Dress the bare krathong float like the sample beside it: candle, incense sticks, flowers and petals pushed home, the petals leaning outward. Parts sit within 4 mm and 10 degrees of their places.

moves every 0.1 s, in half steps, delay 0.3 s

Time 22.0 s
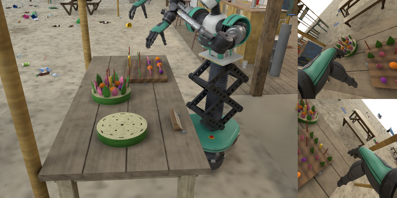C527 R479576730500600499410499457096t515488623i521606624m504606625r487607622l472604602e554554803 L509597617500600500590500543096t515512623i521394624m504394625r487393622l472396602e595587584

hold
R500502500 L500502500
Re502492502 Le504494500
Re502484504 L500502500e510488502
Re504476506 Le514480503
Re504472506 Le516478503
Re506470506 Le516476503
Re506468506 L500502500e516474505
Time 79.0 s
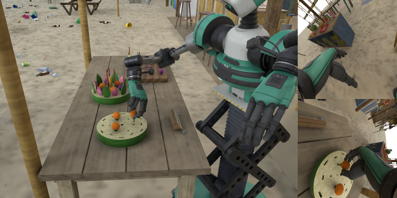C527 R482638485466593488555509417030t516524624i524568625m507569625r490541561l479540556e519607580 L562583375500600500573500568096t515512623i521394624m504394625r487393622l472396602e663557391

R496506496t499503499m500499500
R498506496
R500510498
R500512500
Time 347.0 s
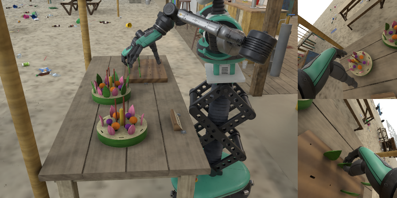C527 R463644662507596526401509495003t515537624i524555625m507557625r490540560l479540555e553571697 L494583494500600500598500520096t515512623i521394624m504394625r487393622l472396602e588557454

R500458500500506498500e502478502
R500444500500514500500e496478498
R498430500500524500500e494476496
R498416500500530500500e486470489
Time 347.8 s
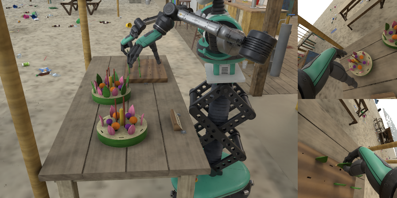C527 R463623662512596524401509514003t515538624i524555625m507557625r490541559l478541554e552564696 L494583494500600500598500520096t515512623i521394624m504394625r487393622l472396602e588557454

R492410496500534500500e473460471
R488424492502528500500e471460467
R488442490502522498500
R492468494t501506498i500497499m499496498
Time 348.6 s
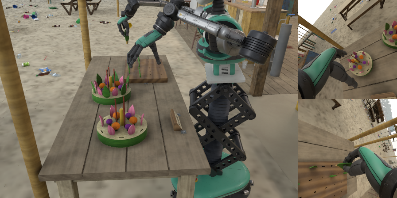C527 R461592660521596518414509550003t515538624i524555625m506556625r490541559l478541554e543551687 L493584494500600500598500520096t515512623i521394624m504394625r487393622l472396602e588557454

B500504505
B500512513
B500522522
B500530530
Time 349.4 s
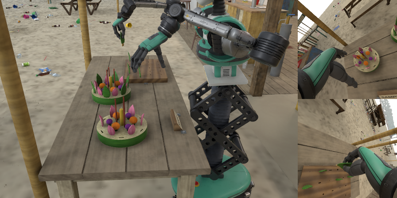C527 R453592640519596519410509543003t515537624i524555625m506556625r490541559l478541554e536551675 L499583477500600499596500527096t515512623i521394624m504394625r487393622l472396602e594557446

B498556558
B498558559
B499559560
B498557558
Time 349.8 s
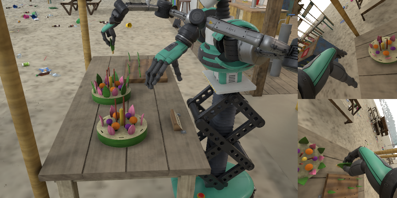C527 R444592596516596522405509529003t515537624i524555625m506556625r490541559l478541554e520551645 L513584442500600500591500541096t515512623i521394624m504394625r487393622l472396602e611557427

B498554555
B499550551
B499544546
B499537539
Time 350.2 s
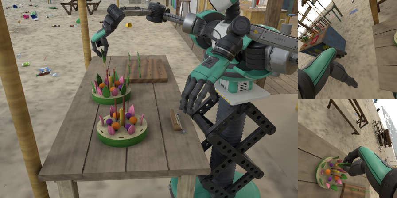C527 R441592544512596525401509512003t515537624i524555625m506556625r490541559l478541554e507551606 L536584404500600500583500556096t515512623i521394624m504394625r487393622l472396602e636557407

B500530531
B501522523
B500513514
R498502506
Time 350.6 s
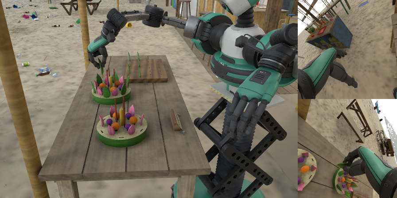C527 R445592507508596526400509499003t515537624i524555625m506556625r490541559l478541554e503551575 L558584380500600500575500567096t515512623i521394624m504394625r487393622l472396602e657557395

hold
hold
hold
hold
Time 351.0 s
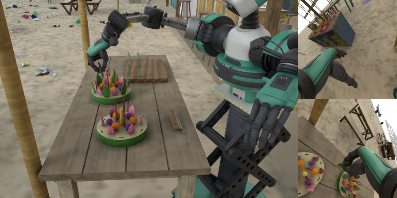C527 R447592497507596526400509496003t515537624i524555625m506556625r490541559l478541554e502551564 L564584374500600500572500569096t515512623i521394624m504394625r487393622l472396602e665557392

hold
hold
hold
R496522494500510500500
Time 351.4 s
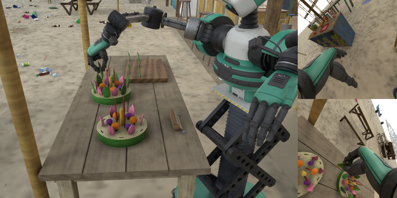C527 R447592498508596526400509496003t515537624i524555625m506556625r490541559l478541554e502551564 L564584375500600500572500569096t515512623i521394624m504394625r487393622l472396602e664557392

R493548486500522500500
R491576486500530500500t501506499i499496499m500498499
R492592490500534500500
R496602496500538500500e491536466
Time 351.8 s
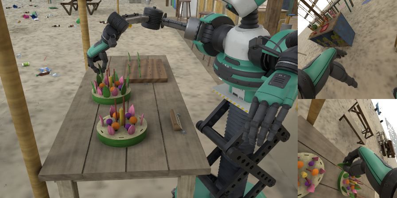C527 R446595497509596526400509501003t515537624i524555625m506556625r490541559l478541554e502552563 L564583375500600500572500569096t515512623i521394624m504394625r487393622l472396602e664557392

R498602500500538502500e491536462
R498592500500534502500
R498582498500528500500
R500562500500520500500
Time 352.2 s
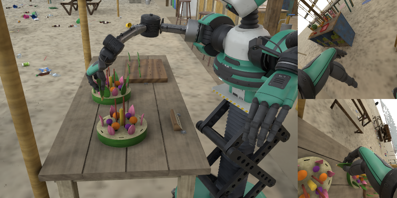C527 R445615495516596523404509527003t515537625i524554625m506556625r490541559l478541554e499559555 L564583375500600500572500569096t515512623i521394624m504394625r487393622l472396602e664557392

R500546500500510502500
R500524500500504502500
hold
hold
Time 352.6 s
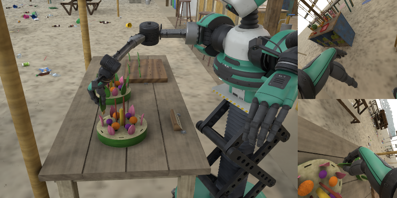C527 R445631495519596520411509544003t515537625i524554625m506556625r490541559l478541554e498567549 L564584375500600500572500569096t515512623i521394624m504394625r487393622l472396602e664557392

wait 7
R500498498
hold
hold
hold
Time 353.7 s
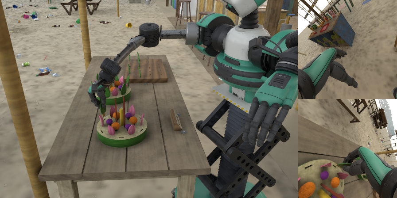C527 R445633495519596520411508545003t515537625i524554625m506556625r490541559l478541554e498568548 L564583375500600500572500569096t515512623i521394624m504394625r487393622l472396602e664557392

R502500496498506500500
R502500490496510500500
R502498492496508500500
hold
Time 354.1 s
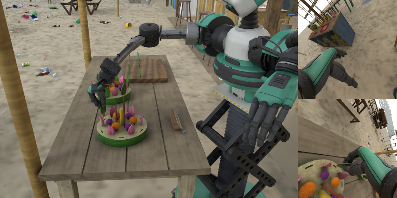C527 R445633494519596519411508545003t515537625i524554625m506556625r490541559l478541554e498568548 L564583375500600500572500569096t515512623i521394624m504394625r487393622l472396602e664557392

hold
hold
R500500500
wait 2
R500506496
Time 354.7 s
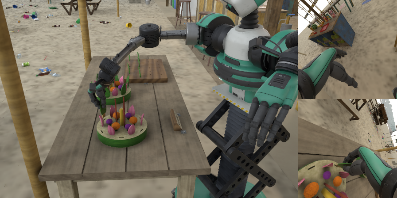C527 R445633493520597516413509549003t515537625i524554625m506556625r490541559l478541554e498569547 L564583375500600500572500569096t515512623i521394624m504394625r487393622l472396602e664557392

R500512494502500502500
R500512498
R500508502
R500506506
R500508506
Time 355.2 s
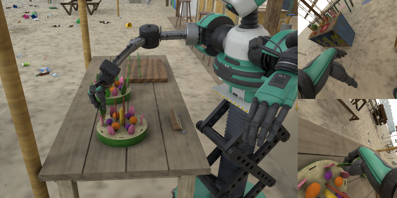C527 R445635492519597517413508549003t515537625i524554625m506556625r490541559l478541554e498569546 L564583375500600500572500569096t515512623i521394624m504394625r487393622l472396602e664557392

R500508506
R500506504
R502508502
R502512500
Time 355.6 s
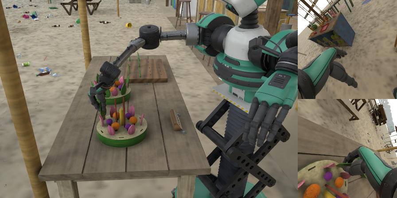C527 R445636493519597517413508549003t515537625i524554625m506556625r490541559l478541554e498570546 L564583375500600500572500569096t515512623i521394624m504394625r487393622l472396602e664557392

R500514498
R500514496
R502514498e500500494
R502512500
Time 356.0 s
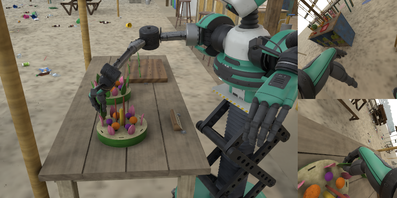C527 R445639494519597517413508549003t515537625i524554625m506556625r490541559l478541554e498571547 L564583375500600500572500569096t515512623i521394624m504394625r487393622l472396602e664557392

R500506500
R500504500
Rt502507498
hold
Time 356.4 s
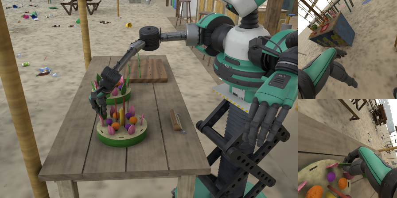C527 R445641493519597517413508549003t515537625i524554625m506556625r490541559l478541554e499572546 L564583375500600500572500569096t515512623i521394624m504394625r487393622l472396602e664557392

hold
R500500500t501503499i499498499m500499500
R500498500t500499500i500499500m500499500
Rt500499500i500501500m500501500
Rt500499500i500502500m500502500
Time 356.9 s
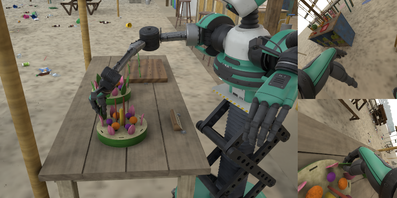C527 R445641493519597517413508549003t515538625i524554625m506556625r490541559l478541554e499572545 L564583375500600500572500569096t515512623i521394624m504394625r487393622l472396602e664557392

Rt500498500i500503500m500503500
Rt500497500i500503500m500503500
Rt500493500i500508500m500507500r500500502l500500502
R500498500t500495500m500505500r500498503
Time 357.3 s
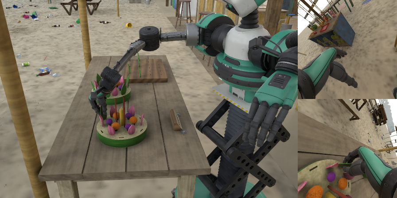C527 R445641493519597517413508549006t515536625i524556625m506558625r490541559l478541554e499572545 L564584375500600500572500569096t515512623i521394624m504394625r487393622l472396602e664557392

R498482502r500498503
R496460502r500499503l500500502
R496440502500490500500
R498430502500476500500r500500502
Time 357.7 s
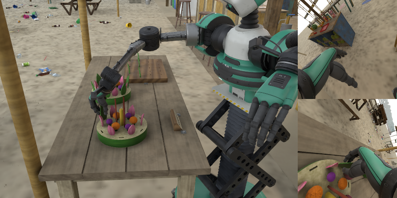C527 R445641493519597517413508549019t514530625i524563625m506564625r490540562l478541556e499572545 L564583375500600500572500569096t515512623i521394624m504394625r487393622l472396602e664557392

R502426500500468500500r500501502l501498502
R506424494500464498500l501498502e503458530
R510424490502462498500l500499501
R514426487502462500500l500500501
